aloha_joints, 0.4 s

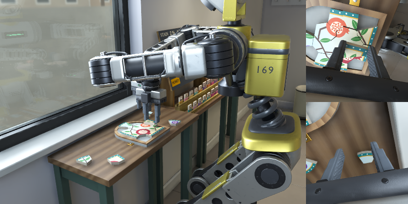R joints 89 36 -107 101 -94 73 -6, 433 -141 55, 0 0 -100, 95 -32 0, 50. L joints 83 16 -98 110 80 -83 -5, 333 0 67, 0 0 -100, -98 18 0, 41. Torso joints 275. Base. Camera -106 953 488, 39 -86 -32, -91 -40 -3
[1.441, 0.277, -1.719, 1.916, 1.392, -1.445, -0.094, 0.37, 1.557, 0.634, -1.864, 1.766, -1.644, 1.278, -0.097, 0.46, 0.275, 0.000, 0.000, 0.000]

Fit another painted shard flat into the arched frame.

[1.392, 0.110, -1.721, 1.835, 1.358, -1.454, 0.087, 0.32, 1.544, 0.747, -1.887, 1.766, -1.659, 1.248, -0.529, 0.46, 0.275, 0.000, 0.000, 0.000]
